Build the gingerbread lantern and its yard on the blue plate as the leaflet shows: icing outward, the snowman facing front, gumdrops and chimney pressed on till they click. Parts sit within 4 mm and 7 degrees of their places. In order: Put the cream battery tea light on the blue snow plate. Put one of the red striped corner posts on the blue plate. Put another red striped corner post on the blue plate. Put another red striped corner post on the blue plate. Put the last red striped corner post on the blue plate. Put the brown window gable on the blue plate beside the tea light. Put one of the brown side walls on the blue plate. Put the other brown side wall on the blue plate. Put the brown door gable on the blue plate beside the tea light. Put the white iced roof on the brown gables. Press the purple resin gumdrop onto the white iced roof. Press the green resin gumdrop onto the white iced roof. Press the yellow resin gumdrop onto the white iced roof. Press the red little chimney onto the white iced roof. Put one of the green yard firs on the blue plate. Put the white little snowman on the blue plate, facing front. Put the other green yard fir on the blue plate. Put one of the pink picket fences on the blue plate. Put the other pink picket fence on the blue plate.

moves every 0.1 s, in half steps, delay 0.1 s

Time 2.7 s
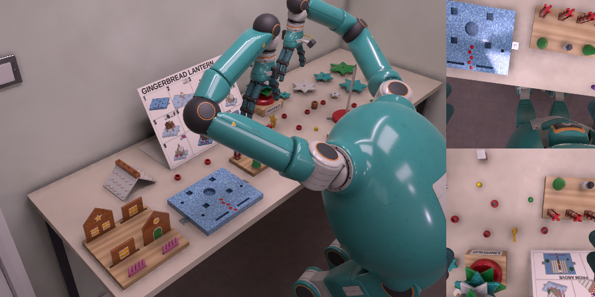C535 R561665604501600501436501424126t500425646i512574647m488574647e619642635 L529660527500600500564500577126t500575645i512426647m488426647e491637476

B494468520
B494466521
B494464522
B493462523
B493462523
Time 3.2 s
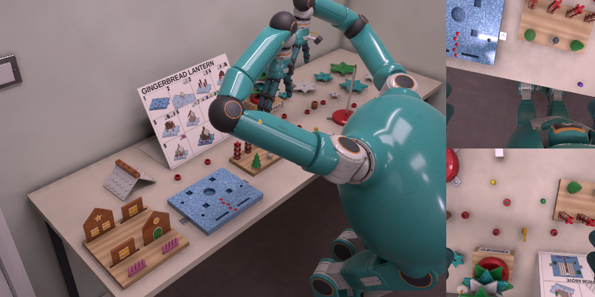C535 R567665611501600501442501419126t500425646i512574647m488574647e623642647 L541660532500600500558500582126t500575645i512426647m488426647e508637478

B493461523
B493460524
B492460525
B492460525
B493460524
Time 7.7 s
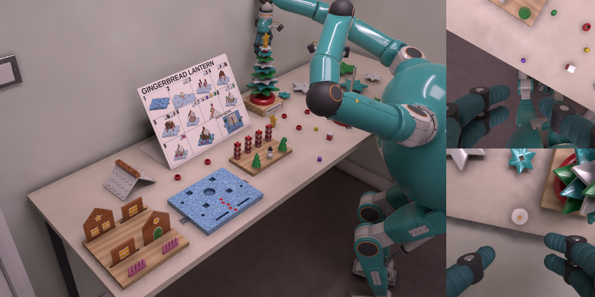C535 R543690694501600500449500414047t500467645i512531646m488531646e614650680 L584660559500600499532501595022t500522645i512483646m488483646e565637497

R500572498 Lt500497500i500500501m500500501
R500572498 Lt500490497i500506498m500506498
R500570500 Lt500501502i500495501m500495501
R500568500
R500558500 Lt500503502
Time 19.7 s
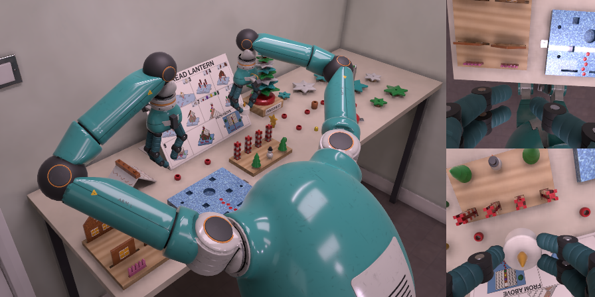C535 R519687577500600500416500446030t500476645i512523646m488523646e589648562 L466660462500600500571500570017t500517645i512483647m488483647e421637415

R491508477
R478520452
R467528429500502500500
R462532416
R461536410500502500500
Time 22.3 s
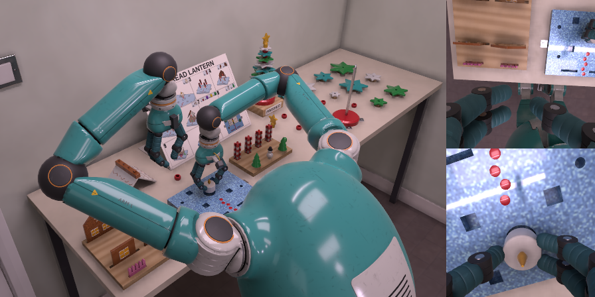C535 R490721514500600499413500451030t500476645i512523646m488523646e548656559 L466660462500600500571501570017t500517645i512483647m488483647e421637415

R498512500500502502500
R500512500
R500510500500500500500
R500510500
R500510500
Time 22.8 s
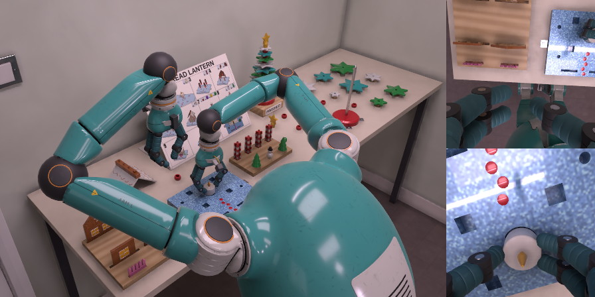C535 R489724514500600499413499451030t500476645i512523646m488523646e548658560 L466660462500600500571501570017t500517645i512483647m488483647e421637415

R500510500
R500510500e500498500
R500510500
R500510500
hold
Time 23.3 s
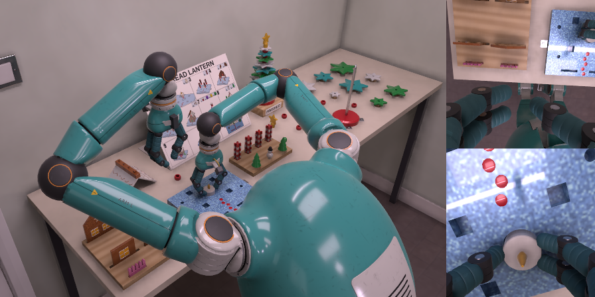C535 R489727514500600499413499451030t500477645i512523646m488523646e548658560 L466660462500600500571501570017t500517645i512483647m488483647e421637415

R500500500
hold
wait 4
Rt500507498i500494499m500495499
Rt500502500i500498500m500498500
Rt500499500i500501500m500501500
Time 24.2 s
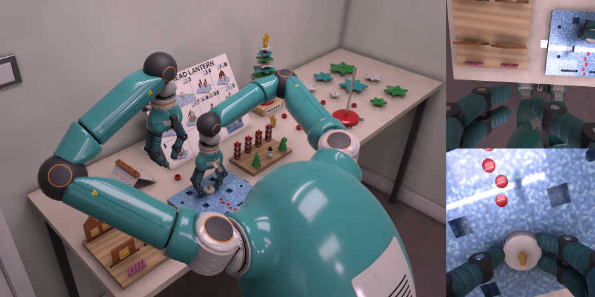C535 R489727514500600499413499451030t500477645i512524647m488524646e548658560 L466660462500600500571501570017t500517645i512483647m488483647e421637415

Rt500498500i500502500m500502500
R500500500t500497500i500503500m500503500
Rt500496500i500504500m500504500
Rt500496500
hold
hold
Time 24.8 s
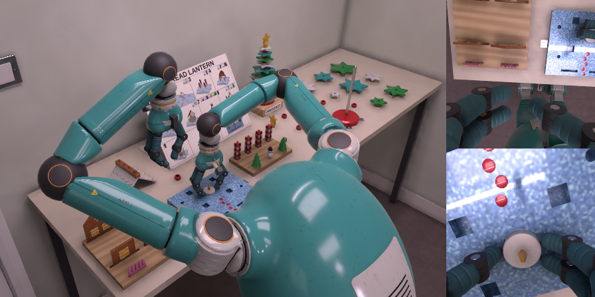C535 R489726514500600499413499451041t500471645i512529647m488529647e548658560 L466660462500600500571501570017t500517645i512483647m488483647e421637415

Rt500499500
hold
R500496500
R500490500
R500472500
R503452504t500504500i500495500m500496500
R510440520500506500500m500495500
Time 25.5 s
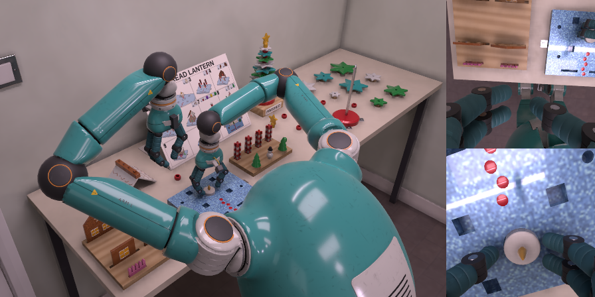C535 R489722514500600499413499451041t500470645i512529647m488529647e549655559 L466660462500600500571501570017t500517645i512483647m488483647e421637415

R521442543500514502500t500505500i500495500m500495500
R535456568498522502500t500501500i500499500m500499500
R544470585498528502500t500504499i500496499m500497499e589486516
R548480592498530502500t500502500i500498500m500498500e590492512
R548480594500530502500t500503499i500497499m500497499e591494508
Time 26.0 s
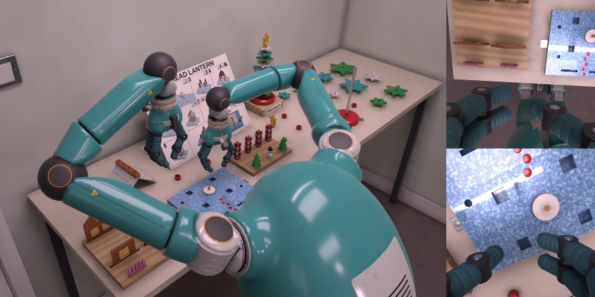C535 R498710530497600498405497468030t500476645i512523646m488523646e569651563 L466660462500600500571500570017t500517645i512483647m488483647e421637415

R548480592500530502500t500506499i500495499m500495499e582496501
R548480592500530502500t500501500i500499500m500499500e579498498
R548482592500530502500t500503500i500497500m500497500e570496494
R542486585500528502500t500497501i500503501m500502501
R531506559502518502500
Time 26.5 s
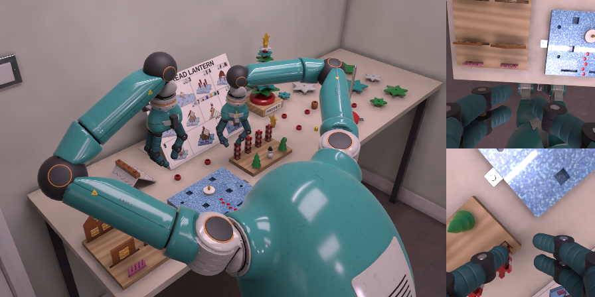C535 R510705554494600499400494495022t500480644i512519646m488520646e589650562 L466660462500600500571500570017t500517645i512483647m488483647e421637415

R517526531502510500500
R504524511i500501500
R501508504
hold
R500500500
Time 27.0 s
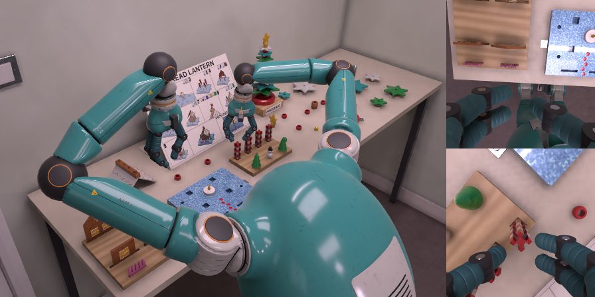C535 R514708561494600500400494502027t500477645i512522647m488522647e592652562 L466660462500600500571501570017t500517645i512483647m488483647e421637415

R500502500
R502516498
R505530497500502500500
R504536497
R502532500
R500520500
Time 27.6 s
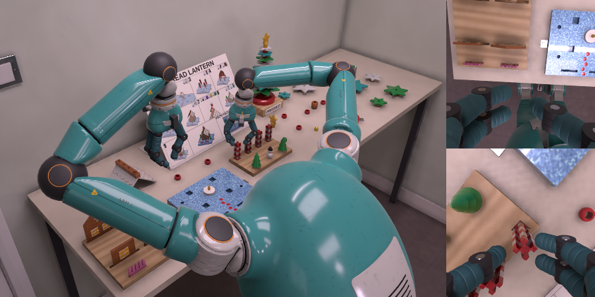C535 R514715560494600500400494503027t500477645i512522647m488522647e592654563 L466660462500600500571501570017t500517645i512483647m488483647e421637415

hold
hold
Rt500503500i500496500m500496500
Rt500504500i500495500m500495500
Rt500504500i500495500m500495500
Rt500504500i500495500m500495500
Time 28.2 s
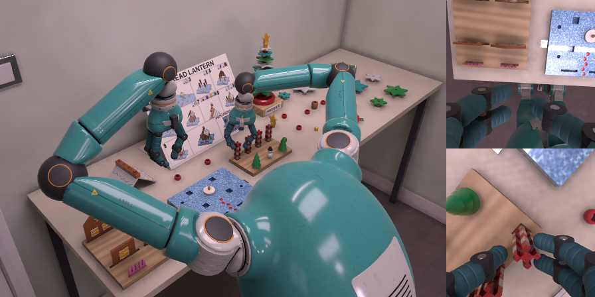C535 R514716560494600500400494503021t500480645i512518647m488518647e592654563 L466660462500600500571501570017t500517645i512483647m488483647e421637415

Rt500504500i500495500m500495500
Rt500504500i500495500m500495500
Rt500502500i500495500m500495500
Ri500499499m500498499
Rt500505498i500497498m500497498
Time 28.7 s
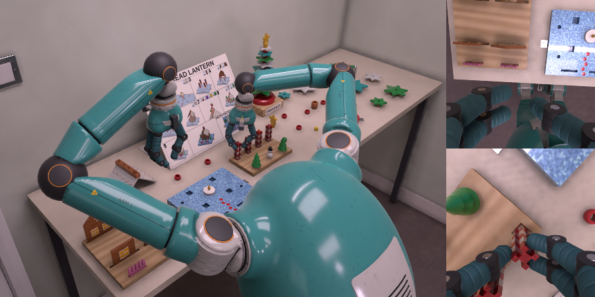C535 R514716560494600500400494503013t500483646i512513647m488513647e592654563 L466660462500600500571501570017t500517645i512483647m488483647e421637415

Rt500508496i500495497m500495497
Rt500509497i500494498m500494498
Rt500508497m500494498
hold
hold
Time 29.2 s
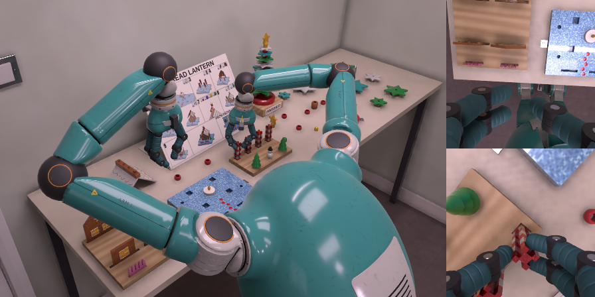C535 R514716560494600500400494503012t500485645i512513646m488513646e592654563 L466660462500600500571501570017t500517645i512483647m488483647e421637415

R500476500
R497450496
R483434479
R465434458
R448456437e443476502
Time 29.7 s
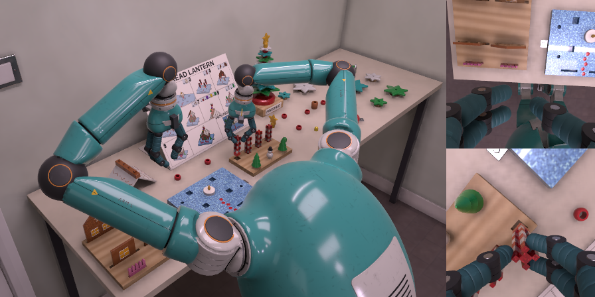C535 R512706557494600500400494503012t500485645i512513646m488513646e588651563 L466660462500600500571501570017t500517645i512483647m488483647e421637415

R438482425
R432496418
R432500418
R434500418500500502500
R434500418e410488482
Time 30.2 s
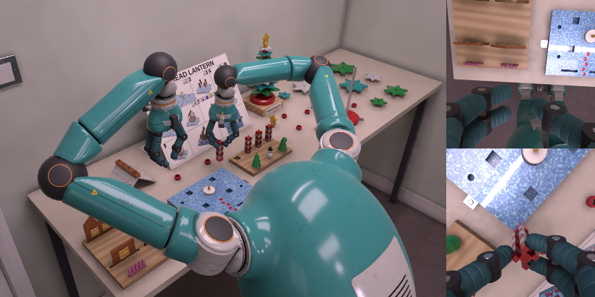C535 R495702537494600501400494503012t500485645i512513646m488513646e566648562 L466660462500600499571501570017t500517645i512483647m488483647e421637415

R432500418e409484474
R432502420
R438512425
R446524436
R467538458
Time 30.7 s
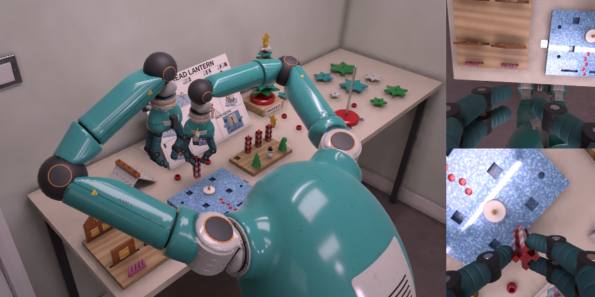C535 R477703516494600501400494503012t500485645i512513646m488513646e542647554 L466660462500600499571501570017t500517645i512483647m488483647e421637415

R486544480
R497530495
hold
hold
hold
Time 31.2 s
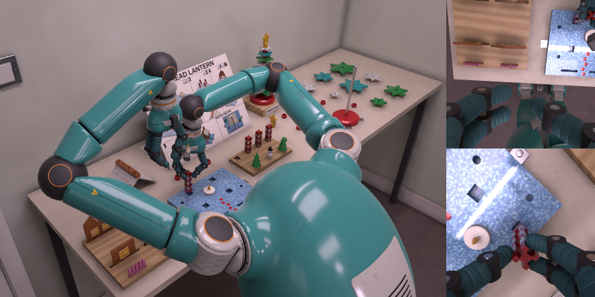C535 R474710512493600501400493503012t500485645i512513646m488513646e539650553 L466660462500600500571501570017t500517645i512483647m488483647e421637415

R500502502
R500506502500498498500
R500510502
R500512500
R500512500502500500500e498498498
R500512500e497494496
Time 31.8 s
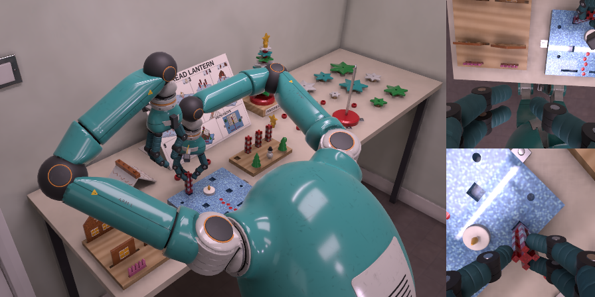C535 R474712512494600501400494502012t500485645i512513646m488513646e539651554 L466660462500600500571501570017t500517645i512483647m488483647e421637415

R500510498e498500498
R502512500
R500510500
R500512500
R500508500
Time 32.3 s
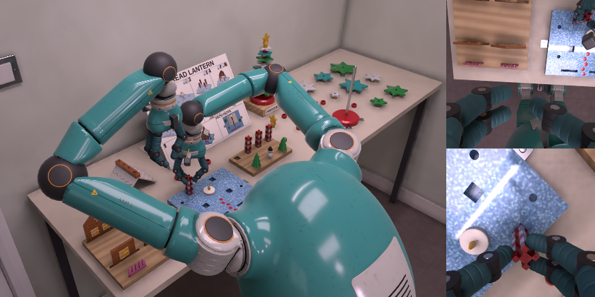C535 R474715512494600502400494502012t500485645i512513646m488513646e538651554 L466660462500600500571501570017t500517645i512483647m488483647e421637415

R500504500
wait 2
Rt500504499i500497499m500497499
Rt500499500i500499500m500499500
Rt500498500i500502500m500502500
Rt500497500i500503500m500503500
Rt500497500i500504500m500504500
R500500500t500497500i500504500m500504500
Ri500504500m500504500
hold
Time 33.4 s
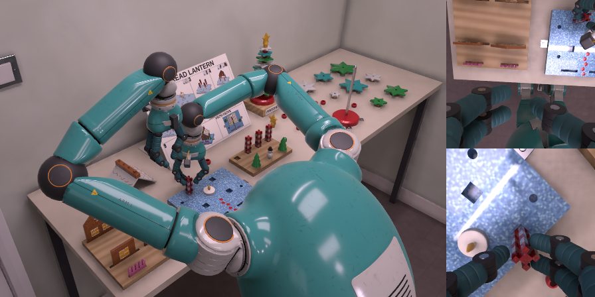C535 R474716512495600502400494502023t500479645i512519647m488519647e538652554 L466660462500600500571501570017t500517645i512483647m488483647e421637415

R500498500t500499500
R500494500
R500482502
R500462502
R514454518t500498500i500502500m500502500
R535460542
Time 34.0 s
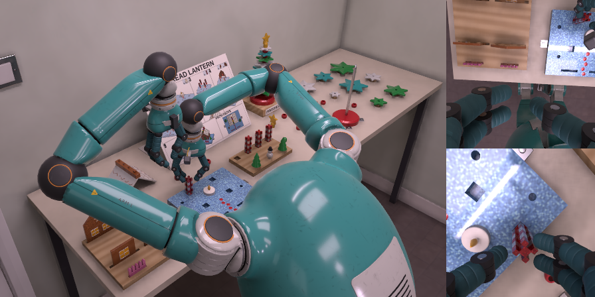C535 R475711513494600502400494502024t500479645i512520647m488520647e541649554 L466660462500600500571501570017t500517645i512483647m488483647e421637415

R554474564
R564488573e588496533
R567496576e592498528
R565498576e590502522
R565496578e592506518
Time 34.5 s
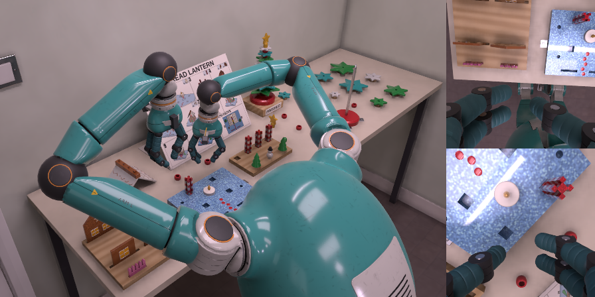C535 R488706528494600502400494502028t500477645i512522647m488522647e558648560 L466660462500600500571500570017t500517645i512483647m488483647e421637415

R567496576500500500500e592506512
R565496576e589508506
R565496576e584504499
R565496576
R565496576
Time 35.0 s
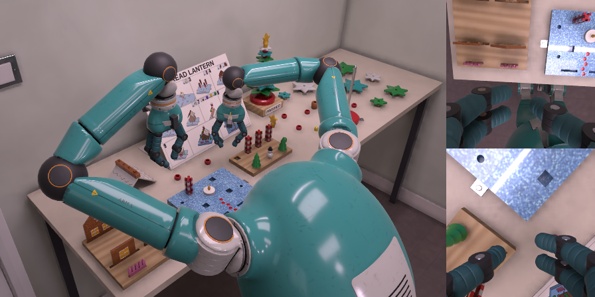C535 R508705551494600501400494502028t500477645i512522647m488522647e587650563 L466660462500600500571500570017t500517645i512483647m488483647e421637415

R564496574
R564498574500502500500
R551510559
R530526537500500500500
R511530516
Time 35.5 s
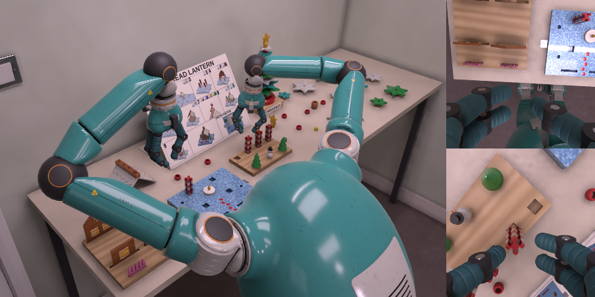C535 R524706569493600500400493503028t500477645i512522647m488522647e601652560 L466660462500600500571500570017t500517645i512483647m488483647e421637415

hold
hold
hold
R500500500
R500504500
R500516498
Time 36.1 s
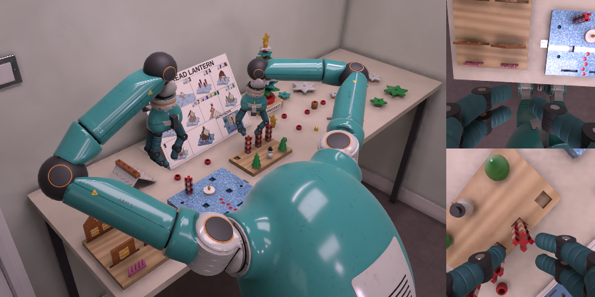C535 R524709570494600500400494502028t500477645i512522647m488522647e602653560 L466660462500600500571501570017t500517645i512483647m488483647e421637415

R502530498
R500536498
R500532500
R500518500
R500506500
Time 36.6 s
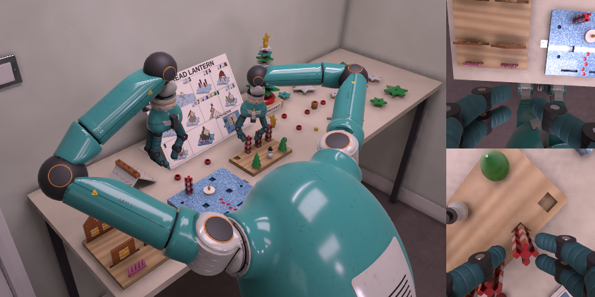C535 R524716569494600500400494502028t500477645i512522647m488522647e602654560 L466660462500600500571501570017t500517645i512483647m488483647e421637415

hold
Rt500504500i500495500m500495500
hold
Rt500504500i500495500m500495500
Rt500504500i500495500m500495500
Rt500504500i500495500m500495500
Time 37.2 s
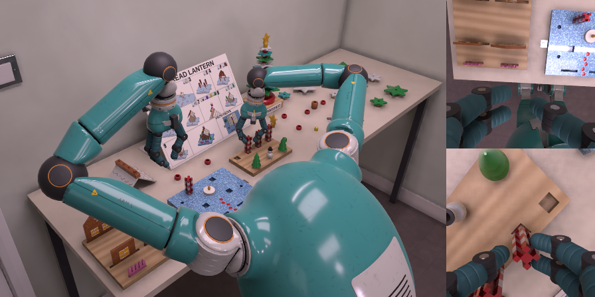C535 R524716569494600500400494502018t500482645i512516647m488516647e602654560 L466660462500600500571501570017t500517645i512483647m488483647e421637415

Rt500504500i500495500m500495500
Rt500499500i500495500m500494500
Rt500502499i500498499m500498499
Rt500506498i500497498m500497498
Rt500510497i500496498m500496498
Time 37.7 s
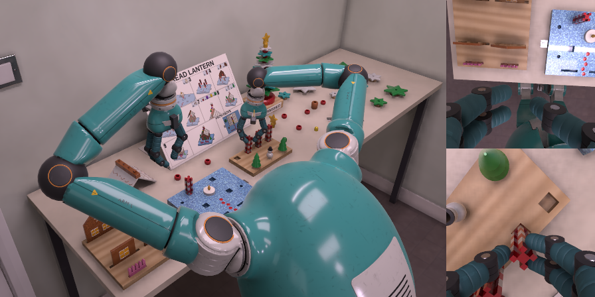C535 R524716569494600500400494502013t500483645i512513647m488513647e602654560 L466660462500600500571501570017t500517645i512483647m488483647e421637415

Rt500510497i500495498m500495498
Ri500494498m500493498
hold
hold
R500476500m500493497
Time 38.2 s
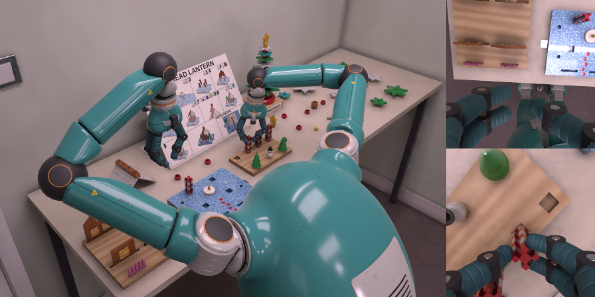C535 R524716569494600500400494502012t500484645i512513646m488513647e602654560 L466660462500600500571501570017t500517645i512483647m488483647e421637415

R499452496e499482496
R490436480e491474496
R479434459e480478500
R468456435
R459480419
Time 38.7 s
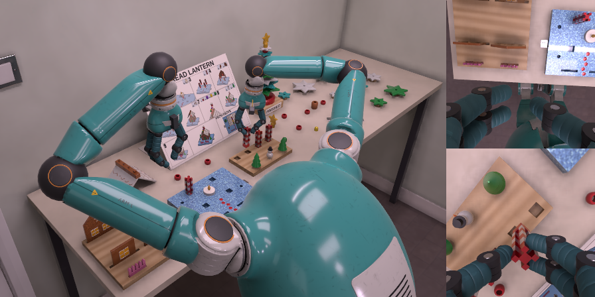C535 R520702561494600501400493502012t500484645i512513646m488513646e598650560 L466660462500600500571501570017t500517645i512483647m488483647e421637415

R455496409
R454498407
R455500409
R455500409e429484502
R455500411
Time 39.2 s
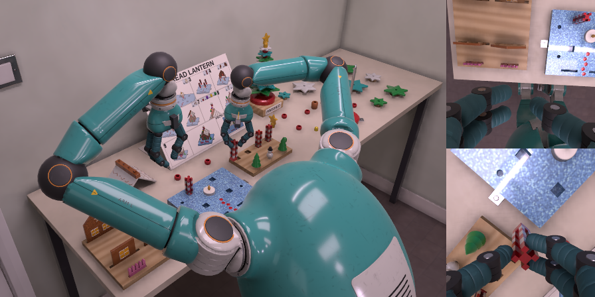C535 R508702537494600501400494502012t500484645i512513646m488513646e581647562 L466660462500600499571501570017t500517645i512483647m488483647e421637415

R457500411
R455500409
R455500411
R455500411e411480474
R457502411
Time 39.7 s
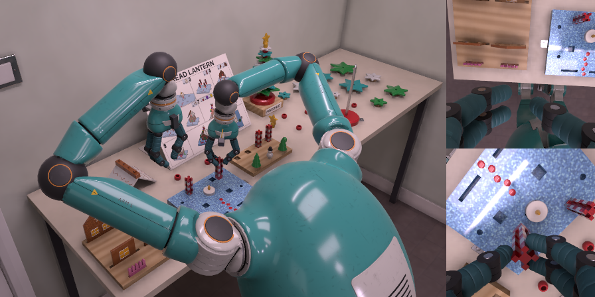C535 R496702513494600501400494502012t500484645i512513646m488513646e557643559 L466660462500600499571501570017t500517645i512483647m488483647e421637415

R461512418
R465526430
R479538455
R492542481
R499528496
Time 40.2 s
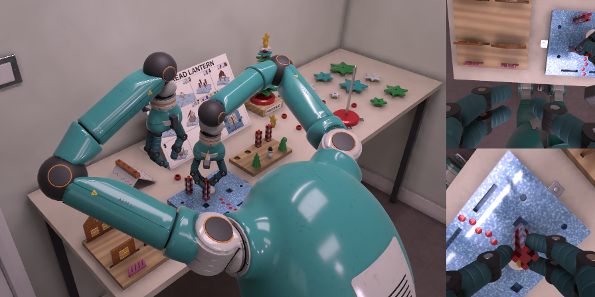C535 R488709498494600502400494502012t500484645i512513646m488513646e541645553 L466660462500600500571501570017t500517645i512483647m488483647e421637415

R500510500
hold
hold
R500500500
R498504500500498498500
R498508498499496496500
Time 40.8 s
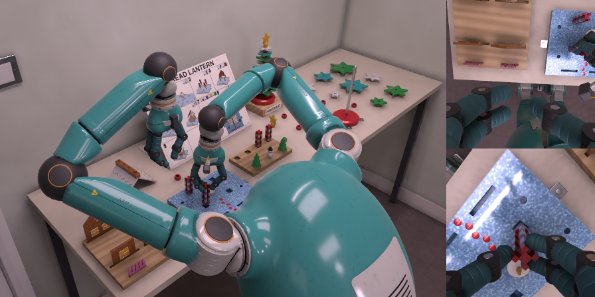C535 R488710498493600501400493502012t500484645i512513646m488513646e541646553 L466660462500600500571501570017t500517645i512483647m488483647e421637415

R498508498499496496500
R498508500
R500510500
R500510500
R500510500
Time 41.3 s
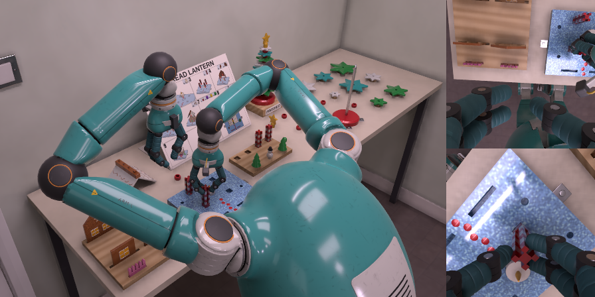C535 R488713498496600501400496500012t500484645i512513646m488513646e539647553 L466660462500600500571501570017t500517645i512483647m488483647e421637415

R500510500
R500510500
R500510500
R500510500
R500508500
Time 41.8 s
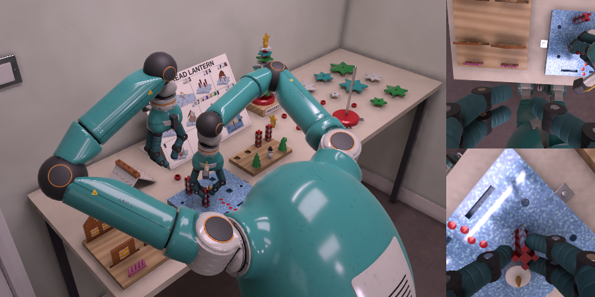C535 R488716498496600501400496500012t500484645i512513646m488513646e539649553 L466660462500600500571501570017t500517645i512483647m488483647e421637415

hold
R500502500
Rt500509496m500494498
hold
Rt500507498i500495499m500496499
Rt500502500i500498500m500498500
Rt500499500i500501500m500501500
Rt500498500i500502500m500502500
Rt500497500i500503500m500503500
Rt500496500i500504500m500504500
